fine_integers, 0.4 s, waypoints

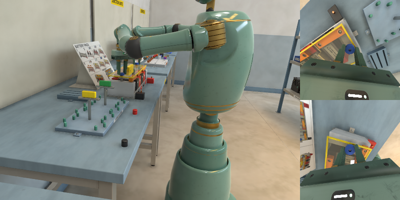R 501 -396 138, -1 0 -100, -86 -51 1, 28. L 497 5 143, 0 0 -100, 68 73 0, 28. Base. Camera 153 1243 397, 14 -94 -30, -99 -16 5
50125,-39595,13849,27300,-15479,-89,2804,49740,452,14298,11523,29192,59,2816,0,0,0

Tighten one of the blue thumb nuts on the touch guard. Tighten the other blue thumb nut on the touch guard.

50100,-39580,13912,27219,-15625,-100,4004,49697,538,14345,11692,29116,57,4016,-27,-16,7
